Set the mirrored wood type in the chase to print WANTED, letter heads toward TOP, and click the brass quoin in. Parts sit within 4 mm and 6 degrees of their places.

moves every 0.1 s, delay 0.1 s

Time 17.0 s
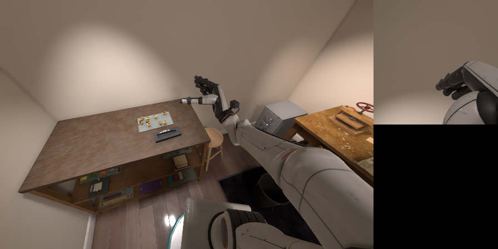C546 R506574382410499543543483589136t521485675i530648677m506649678r482650673l460647646e540533238

hold
B501502501
B503509505
R500500500 B506518510
B509527515
B511535520
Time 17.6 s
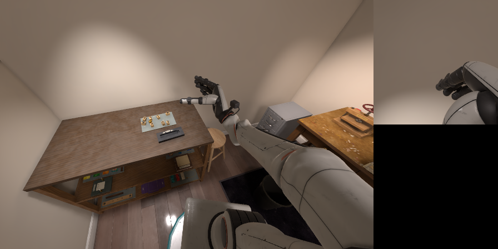C546 R503578378409499542541483589136t521485675i530648677m506649678r482650673l460647646e539537235

B513543524
B515549528
B517554531
B518559533
B519564536
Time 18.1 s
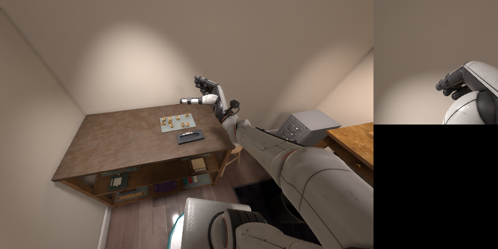C546 R497571384409499541541483590136t521485675i530648677m506649678r482650673l460647646e533530240

B520565537
B520566538
B520566537
B519565537
B519562535
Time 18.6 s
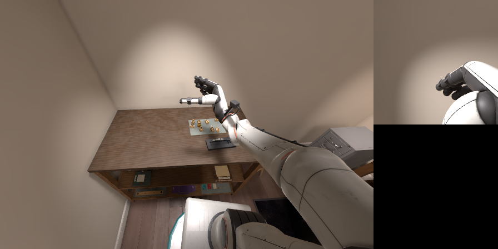C546 R494574383408499539539483590136t521485675i530648677m506649678r482650673l460647646e534532240

B517557532
R502499499 B516552530
B514545526
B513538522
B510530517
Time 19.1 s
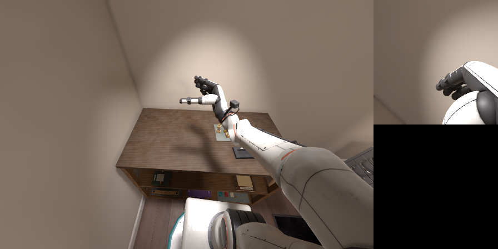C546 R501575379409499541541483590136t521485675i530648677m506649678r482650673l460647646e539533236

B507523513
B504514508
hold
hold
hold
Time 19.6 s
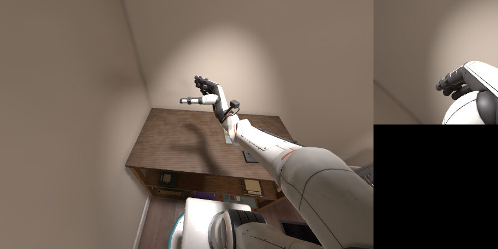C546 R507574379410499544543483589136t521485675i530648677m506649678r482650673l460647646e540533235

hold
hold
R501501500
R501505500e500505500
R501511500e500512499
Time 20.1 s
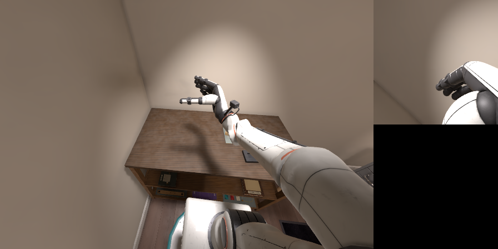C546 R507575379410499544543483589136t521485675i530648677m506649678r482650673l460647646e540534235

R501516499e500518499
R501519499e500520500
R501524500e500520502
R500525500e501520503
R500522500e500520501
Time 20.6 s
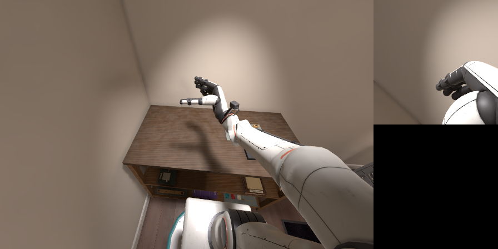C545 R504577382410499543543483589136t521485675i530648677m506649678r482650673l460647646e538535239

R501521499e500520501
R501520499e500521500
R501520500e500521500
R500520500e500521500
R501520500e500521499
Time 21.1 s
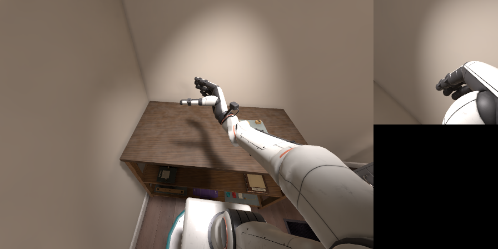C546 R506579379410499543543483589136t521485675i530648677m506649678r482650673l460647646e541536236

R501519499e500521499
R501520499e500521500
R500521500e500520500
R500521500e500521500
R500519500e500521499
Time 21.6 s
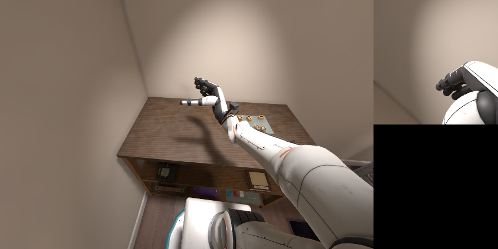C546 R505578382410499543543483589136t521485675i530648677m506649678r482650673l460647646e539535239

R501519499e500521499
R501519499e500521499
R501521500e500521500
R500521500e500521500
R500519500e500522498
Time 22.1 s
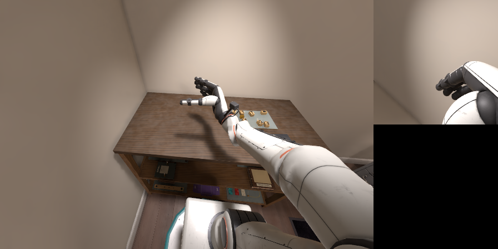C545 R500580381410499543543483589136t521485675i530648677m506649678r482650673l460647646e534537238

R501513499e499522495
R501508499e499515496
hold
hold
hold
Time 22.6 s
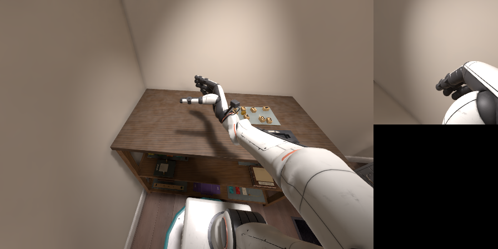C546 R504573381409499542542483589136t521485675i530648677m506649678r482650673l460647646e539533237

hold
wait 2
Ri498500500m500488500r500497501
Ri496500500m500457491r500465500l501486506
Ri493500500m501426462r501423476l505444506
Ri494500499m503433441r503420439l510414475
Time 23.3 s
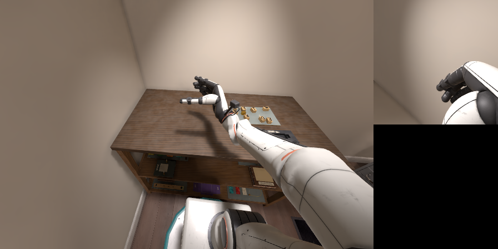C546 R504581378410499544543483589117t521485675i525648677m503598664r482604669l462622654e537539233

Rm506464443r503452432l509431438
Rm502490474r502486455l505471442
Rm500497490r501498484l500498467
Rm500500495l501501493
R502499499t500503501i499499500r500501494l500501495
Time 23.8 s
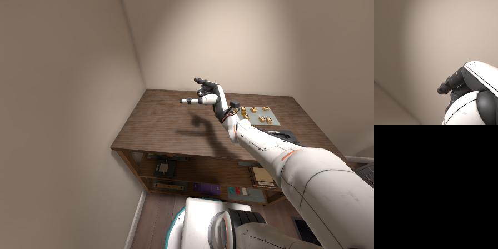C546 R504580378410499544543483589096t521484675i522643678m509561608r486556599l470554588e537539233

R510497496t500508501i500494500r500501495
R517496494t500511501i500492499
R513497495t500512500i500492499
Rt500512500i500491499
Rt500512500i500488500
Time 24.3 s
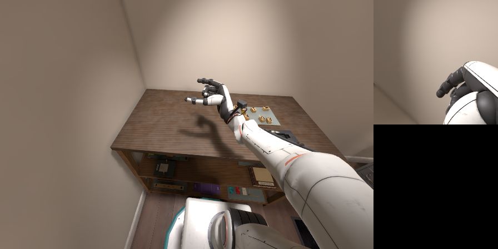C546 R509579376410499544543483589074t522501677i522630678m509562606r486557594l469555585e535540232

Rt500513500i500488500
Rt500512500i500487500
R501499500t500511500i500488500
R502500501500501500500t500510500i500488500
R505500503500503499500t500510500i500488500
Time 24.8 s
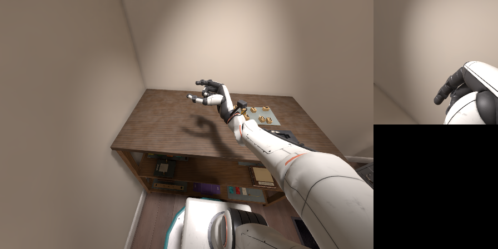C546 R509579376410499544544483588045t522519677i522609678m509562606r486557594l469555585e535540232

R508501505500504499500t500510500i500490500
R510501507499505498500t500510500i500495500
R513502509499507498500t500499500i500499500
R516502509499508497500t500502499i500494499m500500498r500500498l501500498
R519504510498509497500t500503500i500498500m499500500r500500499l501500500
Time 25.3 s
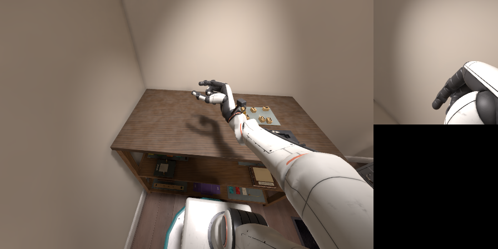C546 R515581381416503553552482583031t522528676i522599678m509562605r486557594l470555584e535540231

R522505511497511496500
R525507511496512496500t500504500m500500501r500500501l500500501
R526508510496512496500i500497500r500501500l500500499
R528510510495513495500t499500500i499500500l501500500
R530512509493513494500t499500500i499501500l501500500
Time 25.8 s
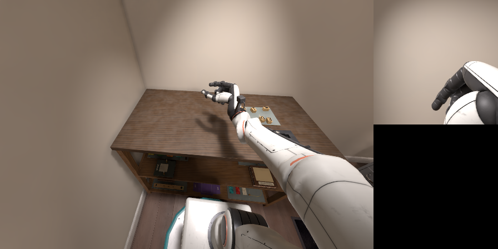C546 R530585388429514569567483572025t522533676i522597678m509562605r486557593l470555584e534540230

R532514506492514494500t500501500
R536513504492514493500
R542508503492514490500
R547501502493514488500
R551495499494514486500
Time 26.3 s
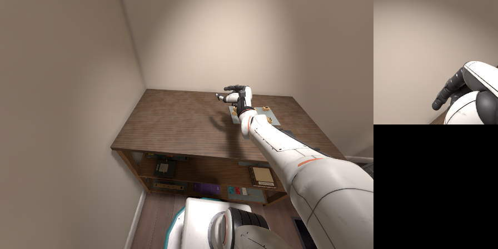C546 R552592391452533581580480556025t521534676i522599678m509562606r486558593l470555584e532541228

R553492496493513486500
R554490493493513486500
R553490489492512486500
R552491485491511487500
R552493481489511488500
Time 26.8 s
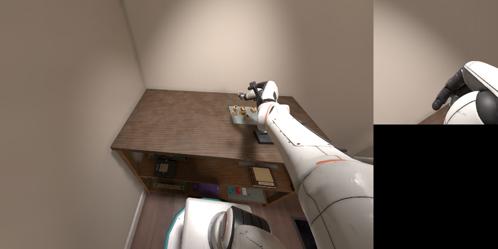C546 R580589386480554582584467543025t521534676i521599678m509562606r486558593l470555584e528542227

R552498478487511491500
R550502475486511495500
R546506472485509499500
R540508470485507502500
R533509469484505503500
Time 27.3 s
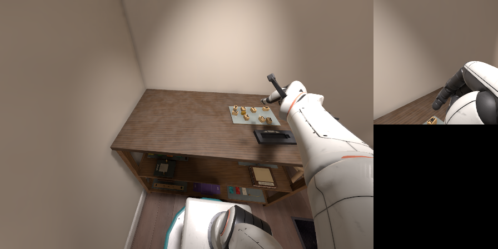C546 R604592373496574567588471537025t521534676i521599678m509562606r486558593l470555584e524542229

R525507470485503504500
R517505473487501505500
R512502475489499505500
R509500476490497505500
R507498476492496504500
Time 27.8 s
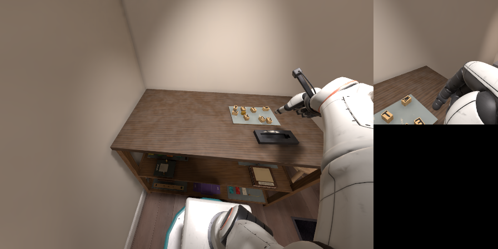C546 R612595357488586550590488541025t521534676i521599678m509562606r486558593l470555584e521541233

R506496475493496504500
R505494475495496503500
R505493476496496503500
R504492478497496503500
R502492481497495503500
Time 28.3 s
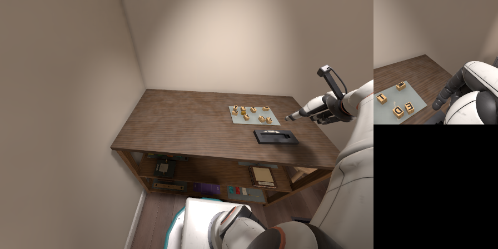C546 R614592344480589542587497548025t521534676i521599678m509562606r486558593l470555584e517542237

R501492483498495502500
R501492485499496501500
R500492487500496501500
R499492490500496501500
R499493492500497501500
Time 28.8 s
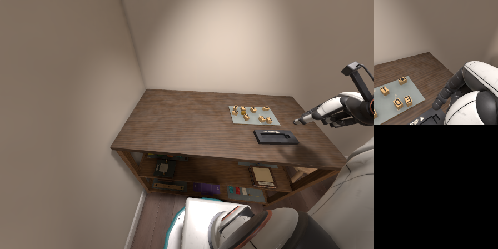C546 R614588336475589539583499555025t521534676i521599678m509562606r486558593l470555584e515542239

R499494493500497501500
R499496495
R500497497500498501500
R500498498
hold
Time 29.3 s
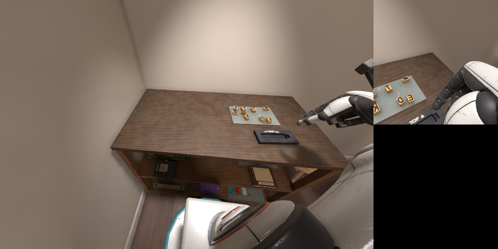C546 R613586334472588538581500559025t521534676i521599678m509562606r486558593l470555584e515542241

hold
R500500501
R501501504499499499500
R502503509498497498500
R503507517495494496500
R504511525493491494500
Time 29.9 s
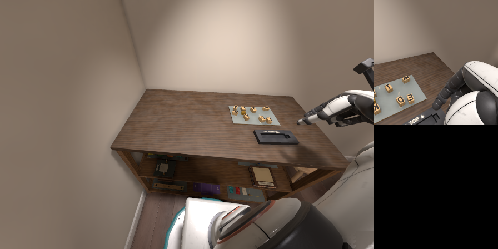C546 R614587336473590535579500561025t521534676i521599678m509562606r486558593l470555584e519540241

R506513532493489493500
R506514536492488492500
R506515538492487490500
R506516538493486489500
R506516538494487489500
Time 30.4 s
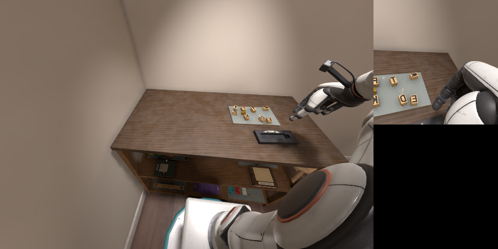C546 R618595353482597514563501577025t521534676i521599678m509562606r486558593l470555584e536537250

R505516537494487489500
R505515536495487489500
R505515536496487489500
R505516536496487488500
R505516535497487487500
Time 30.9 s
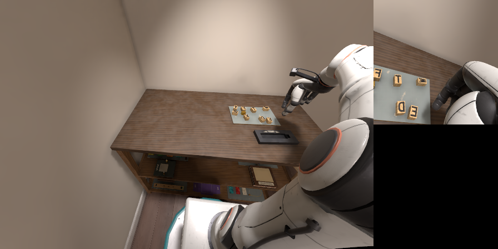C546 R622604373500600498542501591025t521534676i521599678m509562606r486558593l470555584e548539264

R505516535498486487500
R505516535498486487500
R504517535498487487500
R504517534499487487500
R505516533500487487500
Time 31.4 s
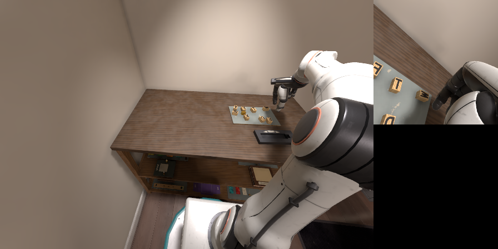C546 R626613392524597494518502598025t521534676i521599678m509562606r486558593l470555584e554542277

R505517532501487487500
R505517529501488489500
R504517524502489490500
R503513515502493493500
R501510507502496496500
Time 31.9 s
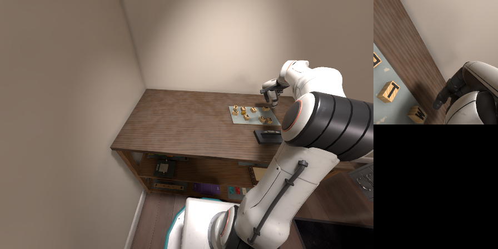C546 R630623408544590500497501600025t521534676i521599678m509562606r486558593l470555584e558546286

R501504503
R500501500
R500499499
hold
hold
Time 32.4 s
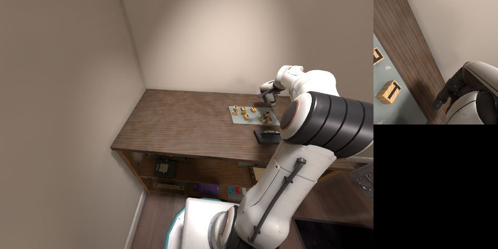C546 R630625410546589502494500600025t521534676i521599678m509562606r486558593l470555584e558547287

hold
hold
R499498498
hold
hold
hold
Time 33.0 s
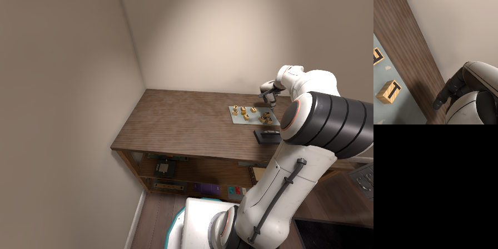C546 R630624409546589503494500600025t521534676i521599678m509562606r486558593l470555584e558546286

R498500494500498500500
R496500488500497500500
R494501479500495500500
R492503473500493500500
R493503473500492500500
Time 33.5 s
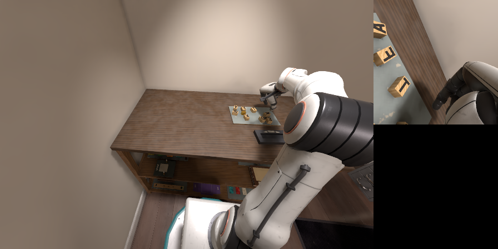C546 R628625402547588506487500599025t521534676i521599678m509562606r486558593l470555584e555543279

R494504479500494501500
R496509487499497501500
R498513492499499501500
R499514496
R500511498
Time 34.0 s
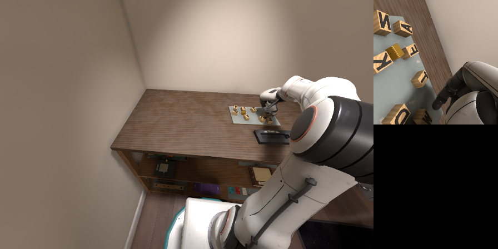C546 R626631396546589509481500598025t521534676i521599678m509562606r486558593l470555584e554542275

R499506499
hold
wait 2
Rt500502500i500496500
Rt500508500i500491500
Rt500511500i501488500
